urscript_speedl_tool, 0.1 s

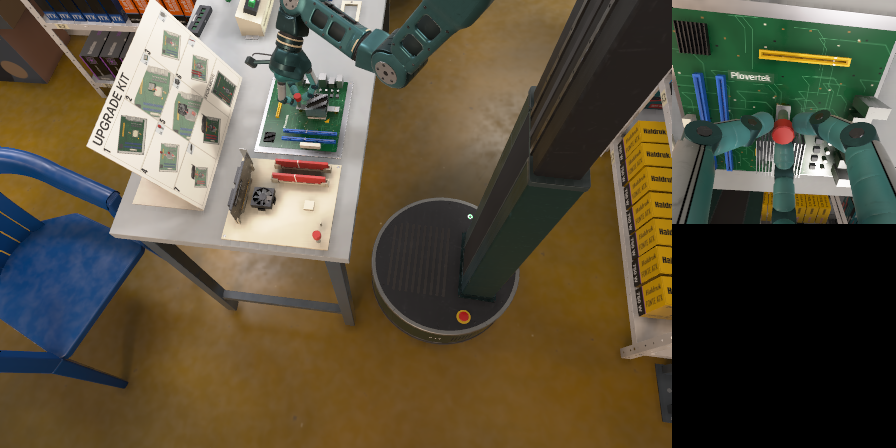R -176 902 773, 0 100 0, 55 0 84, 20, tips 0 -20 152, 15 9 152, -15 9 152. Base. Camera 968, -8 91 41, 100 9 0

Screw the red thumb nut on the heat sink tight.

speedl(in_tool([0.000, 0.000, 0.000, 0.00, 0.09, 1.24]), a=5)
rq_move(254)
set_thumb([0.000, 0.039, -0.010])
set_index([-0.046, -0.028, -0.017])
set_middle([0.051, -0.031, -0.017])
set_base([0.000, 0.000, 0.00])
